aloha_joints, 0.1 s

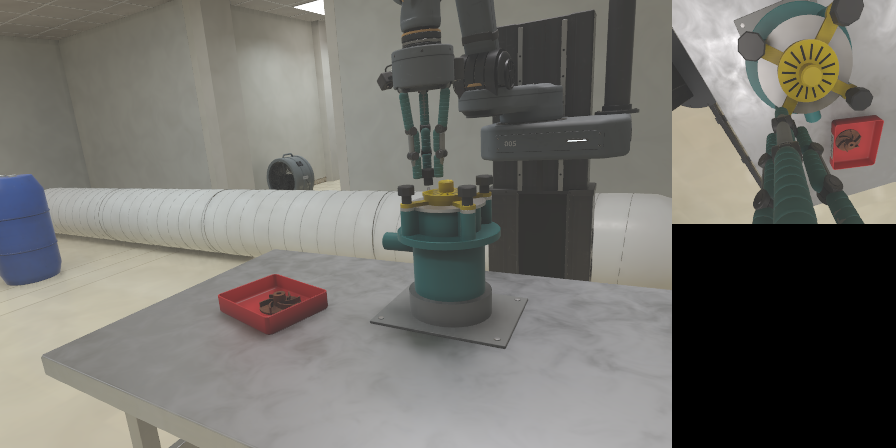R joints 26 -21 10 124 -14 54 -133, 473 -96 1001, -1 0 -100, 92 39 -1, 25. Torso joints 778. Camera 1204 192 1104, -81 -54 -23, -54 84 -9
[0.462, -0.364, 0.170, 2.166, -0.249, 0.948, -2.325, 0.20, 0.778]

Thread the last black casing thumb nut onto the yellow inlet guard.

[0.462, -0.364, 0.185, 2.182, -0.238, 0.911, -2.314, 0.13, 0.778]
